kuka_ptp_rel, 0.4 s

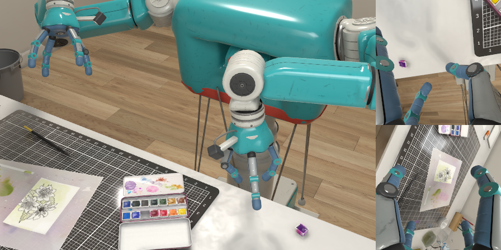R joints 55 65 0 123 85 -98 67, 472 -280 205, 54 37 -76, 84 -28 46, 124, tips 0 -69 124, 68 0 123, 0 68 123, -68 0 123. L joints 103 54 -76 104 -80 97 11, 466 181 88, 2 14 -99, 50 -86 -12, 35, tips 0 24 123, 94 0 110, 0 -24 123, -96 0 109. Torso joints 249. Camera 1056 403 662, -69 -42 -59, -52 86 -1

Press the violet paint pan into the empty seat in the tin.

R: GRIP(124.8)
L: PTP_REL {A1 -3.12, A2 7.99, A3 0.45, A4 3.15, A5 0.77, A6 -2.62, A7 10.13}
L: GRIP(35.9)
